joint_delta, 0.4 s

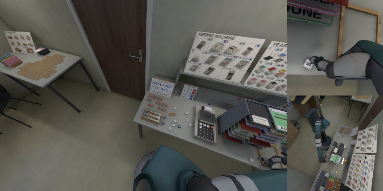R joints 44 74 49 57 -26, 503 -430 53, -57 19 -80, 76 -25 -60, 0, tips 64 45 113, 20 48 121, 5 37 105. Torso joints 708. Base. Camera -2 217 851, 46 37 -81, 62 -79 0

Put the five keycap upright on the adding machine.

R488494585420530500t499500500i500500500m500500500 B500500500
